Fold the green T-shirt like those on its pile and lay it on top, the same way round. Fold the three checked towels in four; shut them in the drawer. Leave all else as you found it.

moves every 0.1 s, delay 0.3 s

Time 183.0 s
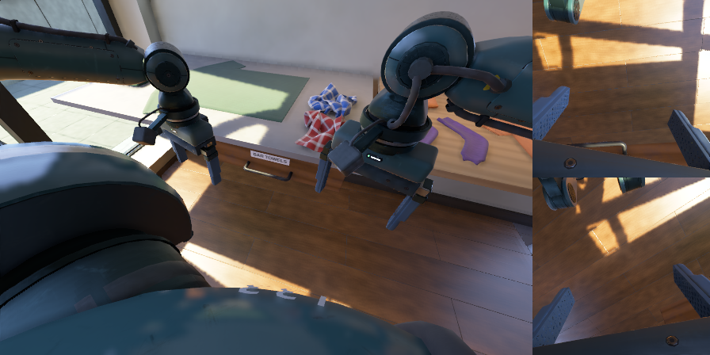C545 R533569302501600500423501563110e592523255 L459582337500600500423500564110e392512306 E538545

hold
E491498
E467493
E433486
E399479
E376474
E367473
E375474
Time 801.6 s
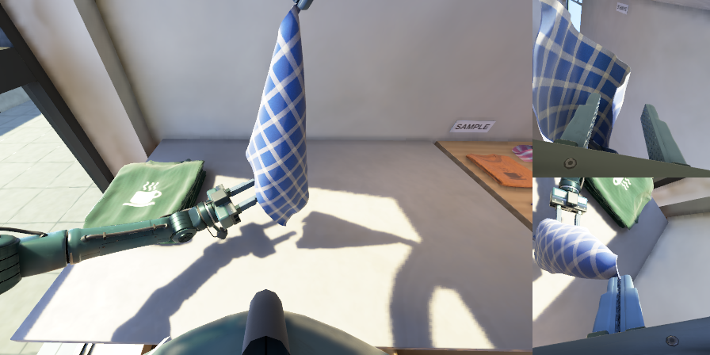C542 R510502350453582534434442549002e584498290 L495599350588484544456500590047e391575286 E500541

L515498506
L514498506500500500497e511501509
L514498506
L514498506
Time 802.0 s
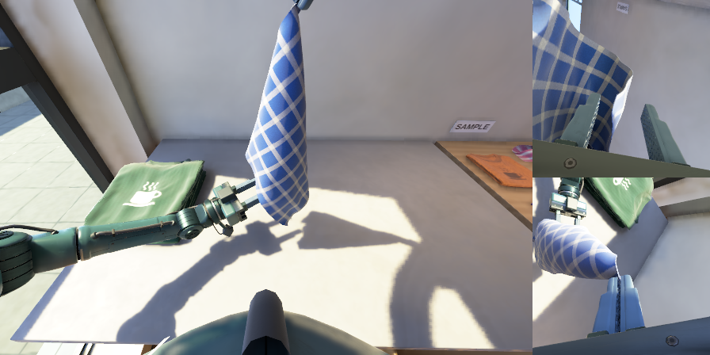C542 R510502350454582534434442549002e584498290 L499598352588484544456500590047e393576288 E500541

L513498506
L511498505
L508498504
L506499502
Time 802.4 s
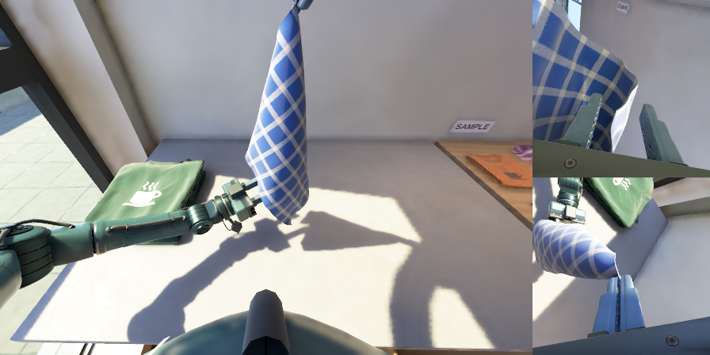C542 R510502350453582534434442549002e584498290 L506597354589484544456500590044e399577292 E500541

L503499501
hold
L500500500501500500500
hold
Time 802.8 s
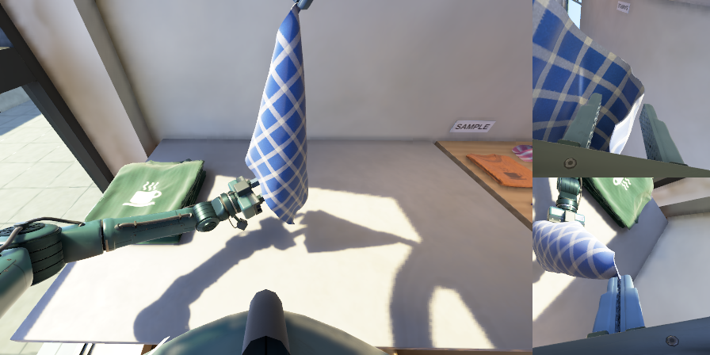C542 R510502350453582534434442549002e584498290 L509596355589484544456500590044e401578293 E500541

L500500500
L500500500500500500489
hold
hold
hold
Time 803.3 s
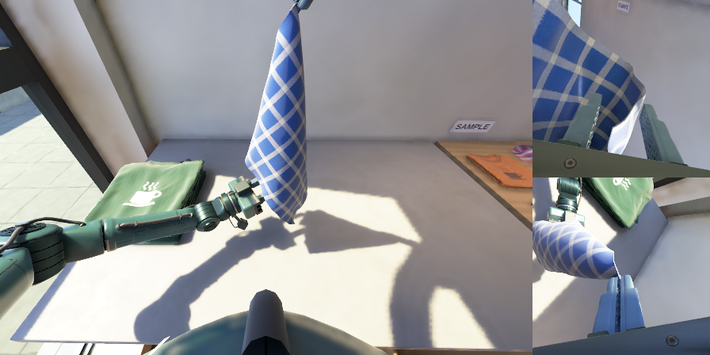C542 R510502350453582534434442549002e584498290 L509596355589484544456500590044e401578293 E500541

L500500500500500500489
hold
hold
hold
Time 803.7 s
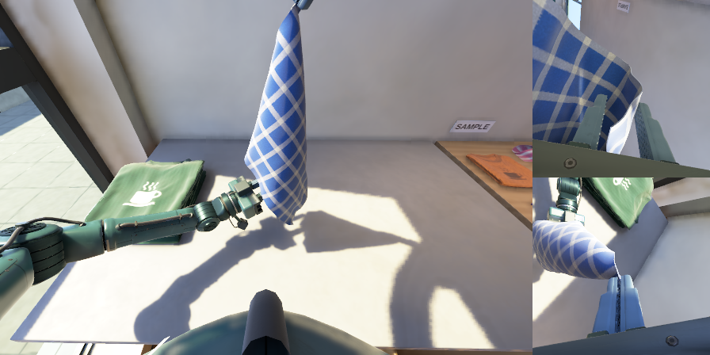C542 R510502350453582534434442549002e584498290 L509596355589484544456500590028e401578293 E500541

L500500500500500500489
hold
hold
hold
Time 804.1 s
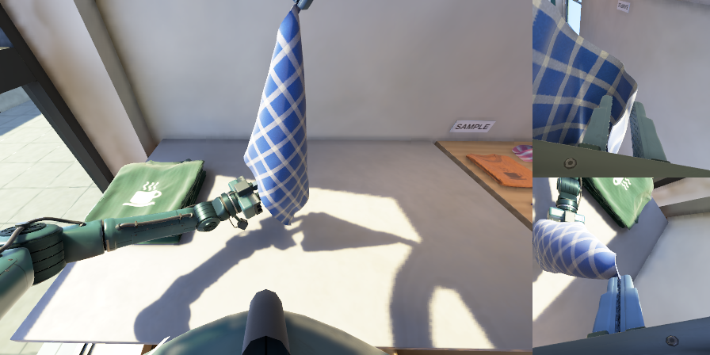C542 R510502350453582534434442549002e584498290 L509596355589484544456500590017e401578293 E500541

L500500500500500500495
L500500500500500500495
hold
hold
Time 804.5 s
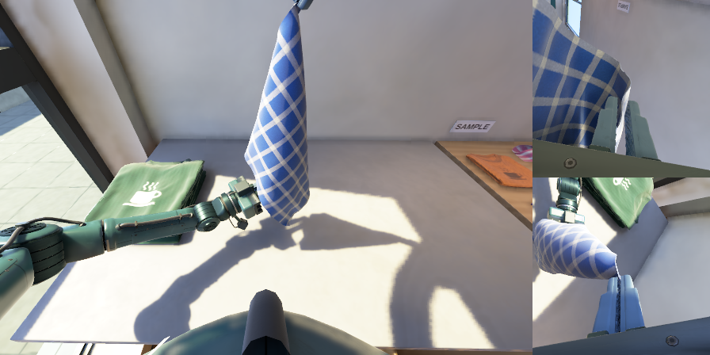C542 R510502350453582534434442549002e584498290 L509596355589484544456500590006e401578293 E500541

hold
hold
hold
hold
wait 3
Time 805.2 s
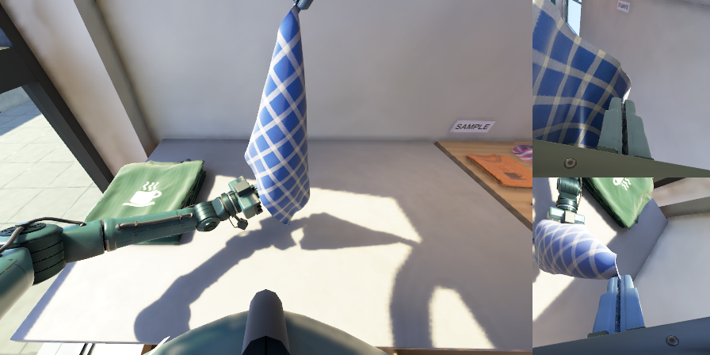C542 R510502350453582534434442549002e584498290 L509596355589484544456500590002e401578293 E500541

hold
hold
hold
hold
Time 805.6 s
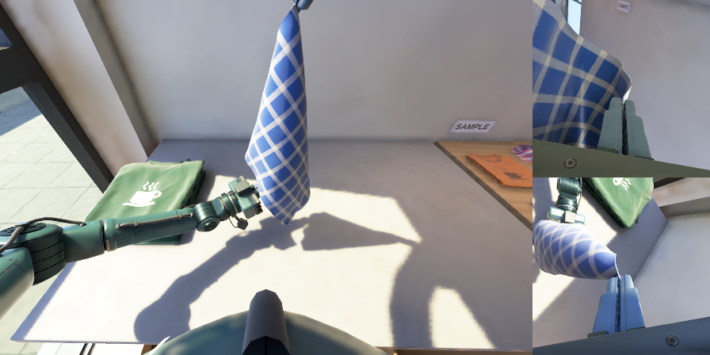C542 R510502350453582534434442549002e584498290 L509596355589484544456500590002e401578293 E500541

hold
hold
hold
hold
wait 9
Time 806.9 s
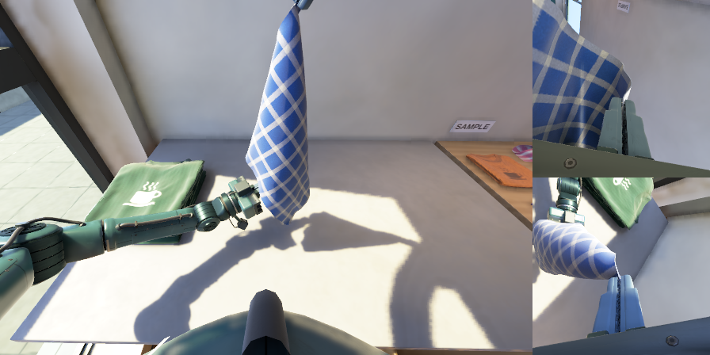C542 R510502350453582534434442549002e584498290 L509596355589484544456500590002e401578293 E500541

hold
hold
hold
hold
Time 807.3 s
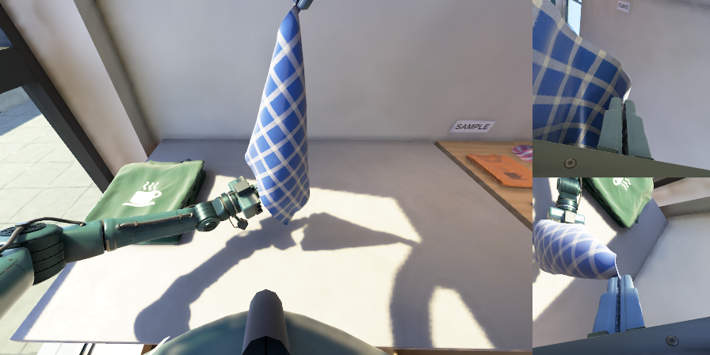C542 R510502350453582534434442549002e584498290 L509596355589484544456500590002e401578293 E500541

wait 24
R503501499500498500500 L494498501499502502500
R505503499500496500500 L487495502498504505500
R508505498500493500500 L481490502497507507500
R510507497500491500500 L478488501496509508500
R512509496499490500500 L475486501496510510500
R513510496499490499500 L476486500496510510500
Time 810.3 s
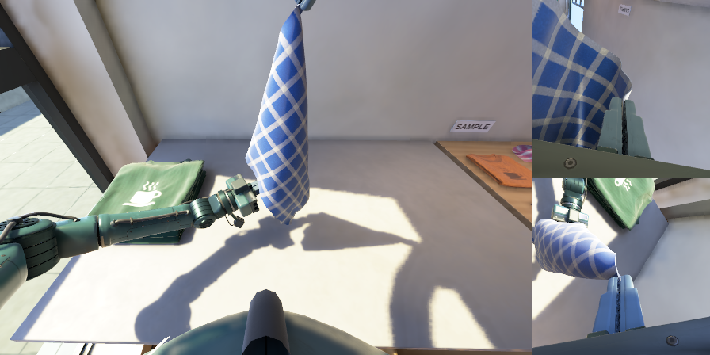C542 R511503350452582533432442546002e586500290 L505595356591489540459499591002e397570294 E500541

R513509496500490499500 L478484499497510510500
R514510495501490499500 L480484498497509510500
R515511496505492497500 L481483498497507512500
R517513496508494495500 L482482497497504514500e497453497
